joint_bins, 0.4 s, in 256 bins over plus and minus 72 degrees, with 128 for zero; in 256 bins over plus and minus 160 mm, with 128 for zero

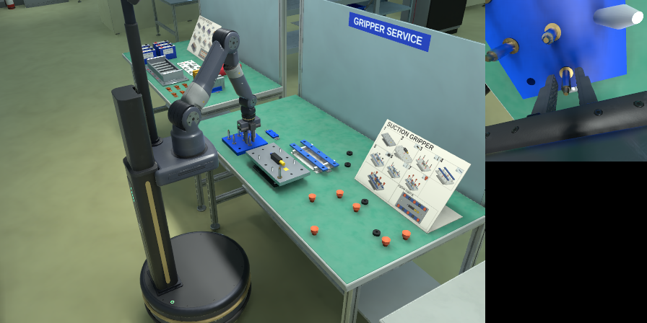R joints -17 51 105 0 25 106, 419 108 49, 0 0 -100, 100 1 0, 28. Torso joints 582. Base. Camera -440 -1590 1140, 36 76 -54, 89 -46 -5

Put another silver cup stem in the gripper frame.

128 128 128 128 128 128 64 128 128 128 128
